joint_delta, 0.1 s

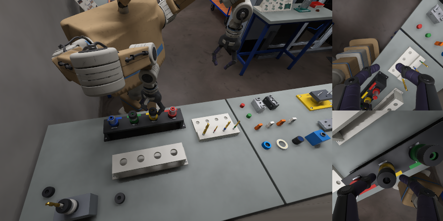R joints 116 14 -106 133 -67 12 12, 257 -138 152, 0 -1 -100, -96 -27 1, 50, tips 0 -33 146, 0 33 147. L joints 135 16 -123 89 -74 43 -26, 417 210 291, 0 0 -100, 100 -3 0, 33, tips 0 25 146, 0 -25 147. Torso joints 547. Base. Camera 554 -449 738, -34 49 -81, 81 59 2

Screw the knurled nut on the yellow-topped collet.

R509496490501512500241499t500500500i500500500 L499500500501500499501501t500501500i500499500 B500500500
